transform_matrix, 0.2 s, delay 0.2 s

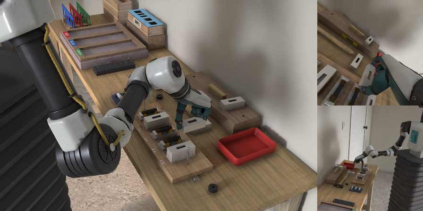R 382 -412 885, 0 0 -100, 77 -64 0, 48, tips 15 4 125, 15 89 126, 6 44 63, -10 42 56, -22 41 51. Base. Camera -444 -652 1504, 77 32 -55, 40 -92 1
matrix: 0.643 0.766 0.001 0.382 0.766 -0.643 0.001 -0.412 0.002 0.000 -1.000 0.885; gripper: 0.048; thumb: 0.015 0.004 0.125; index: 0.015 0.089 0.126; middle: 0.006 0.044 0.063; ring: -0.010 0.042 0.056; little: -0.022 0.041 0.051
base: 0.000 0.000 0.000

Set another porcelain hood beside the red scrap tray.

matrix: 0.643 0.766 0.004 0.426 0.766 -0.643 -0.001 -0.449 0.002 0.003 -1.000 0.850; gripper: 0.033; thumb: 0.016 0.023 0.124; index: 0.016 0.071 0.125; little: -0.021 0.041 0.052
